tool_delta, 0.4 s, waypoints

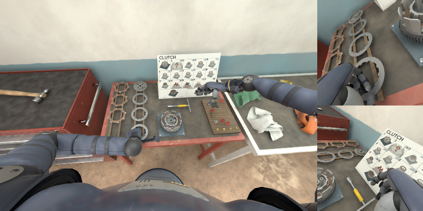R 250 507 413, -35 93 -11, -62 -14 77, 54, tips 15 0 124, 15 94 125, 6 44 74, -10 40 66, -21 39 60. L -111 669 225, 1 100 -5, 24 -5 -97, 2, tips 18 -33 106, 18 -58 108, 7 -43 69, -10 -41 61, -21 -40 55. Base. Camera 1475, 0 81 58, 100 0 0

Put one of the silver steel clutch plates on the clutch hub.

R500500500500500500499t500500500m500499499r500500500l501500500 L499501484500500500498t500498499i500504499m500500501r500500501l500501501 B500500500
